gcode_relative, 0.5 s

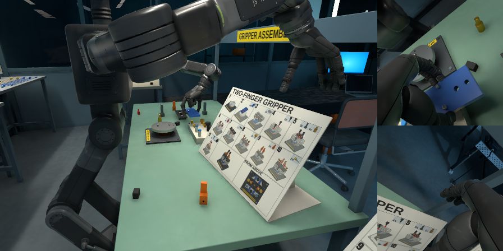R 510 -419 329, 0 0 -100, 100 0 0, 96, tips 15 -12 123, 21 106 124, 4 106 125, -13 107 122, -28 104 102. L 356 185 98, 0 0 -100, 100 5 0, 51, tips 16 -14 124, 24 -79 125, 7 -79 125, -10 -42 56, -22 -42 51. Base. Camera 123 -885 429, 18 92 -35, 98 -20 0

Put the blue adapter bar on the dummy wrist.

T2 G91 G1 X-58.8 Y-28.6 Z3.1 A-0.2 B0.0 C-35.3 S35.8
